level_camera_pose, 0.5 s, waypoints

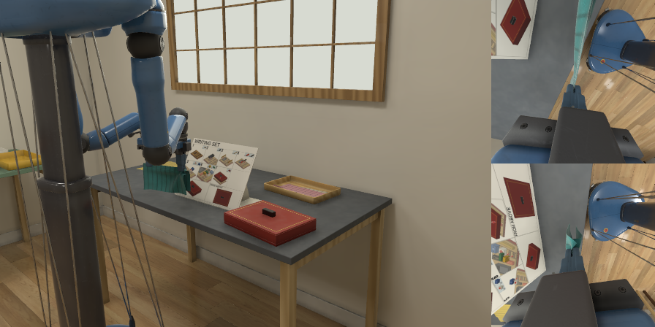R -284 453 1729, 0 100 0, -47 0 -88, 2. L -438 452 1811, -1 100 0, -47 0 -88, 2. Base. Camera 654, 0 25 97, 100 2 0
R429613682500600500453500412002 L390613703499600500453500412002 B500500500

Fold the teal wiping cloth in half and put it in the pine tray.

R429613682500600500453500412001 L390613703500600500454500411000 B455384544
